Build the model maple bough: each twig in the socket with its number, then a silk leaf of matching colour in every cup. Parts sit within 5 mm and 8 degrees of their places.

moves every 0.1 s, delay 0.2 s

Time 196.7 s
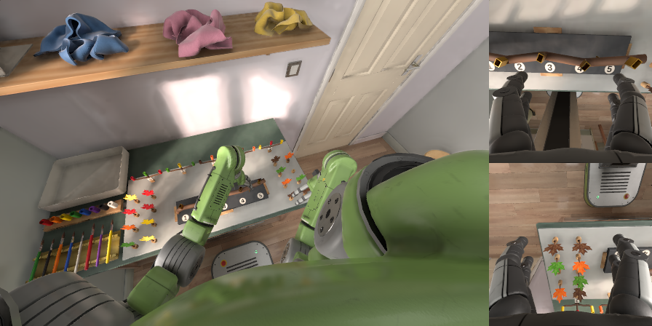C558 R578672311500600500403500477126t518426647i518574647m482574647r482426647e539634248 L494672322500600500597500524126t518574647i518426647m482426647r482574647e459624255 E486558

hold
hold
hold
hold
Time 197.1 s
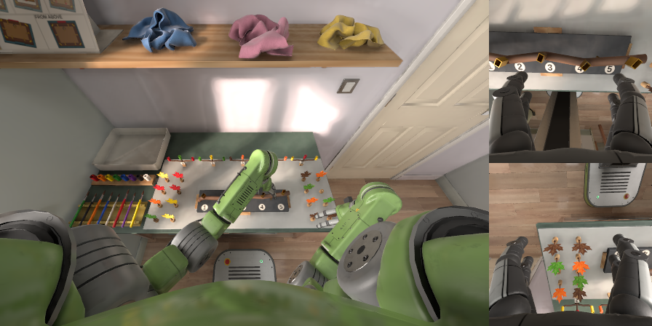C557 R593672290500600500400500500126t518426647i518574647m482574647r482426647e542634238 L514672320500600500600500500126t518574647i518426647m482426647r482574647e466624263 E500557

hold
R502495503500499500500t500502500i500499500m500499500r500501500 L494497501500499500500t500498500i500502500m500502500r500498500
R506491509500497500500t500507500i500493500m500493500r500507500 L487494504500497500500t500493500i500507500m500507500r500493500
R512489520501494499500t500512500i500488500m500488500r500512500e516489516 L475493509500493500500t500488500i500512500m500512500r500488500e497499500
R517490532501490499500t500511500i500489500m500489500r500511500 L465493514500490500500t500489500i500511500m500511500r500489500
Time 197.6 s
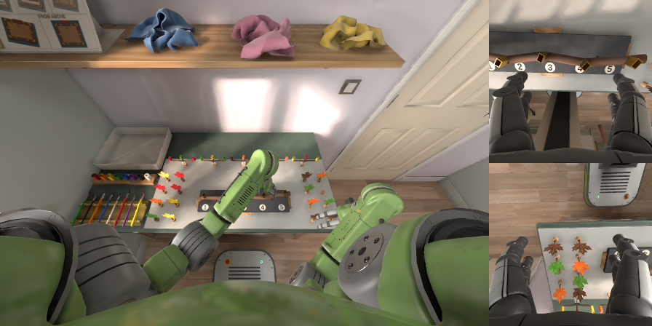C557 R594672290500600500400500500126t518427647i518574647m482574647r482427647e543634239 L514672321500600500600500500126t518574647i518426647m482426647r482574647e465624263 E500557

R521491542501486498500t500509499i500490499m500490499r500510499 L456494516500486500500t500491500i500511500m500511500r500489500
R522492549501484498500t500506500i500489500m500489500r500511500 L450496517500483500500t500494500i500511500m500511500r500489500
R520492551501482498500t500505500i500489500m500489500r500511500 L450495516500481500500t500495500i500511500m500511500r500489500
R516492551501480497500t500505500i500488500m500488500r500512500 L452495513500480501500t500495500i500511500m500511500r500489500
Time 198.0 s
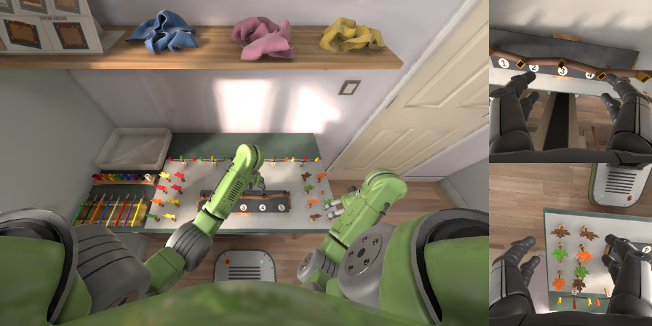C557 R601669303501600500401501486105t518440647i518560647m482560647r482440647e552632248 L501670326500600500599500514105t518560647i518440647m482440647r482560647e461625263 E500557

R510493549502480497500t500506500i500489500m500489500r500511500 L455496511500480501500t500494500i500511500m500511500r500489500
R506493546502480497500t500508500i500489500m500489500r500511500 L457496509500481501500t500492500i500511500m500511500r500489500
R502494539502483497500t500508500i500488500m500488500r500512500 L463497507501484501500t500492500i500512500m500512500r500488500
R499495532501486498500t500509500i500488500m500488500r500512500 L470498504500486501500t500491500i500512500m500512500r500488500
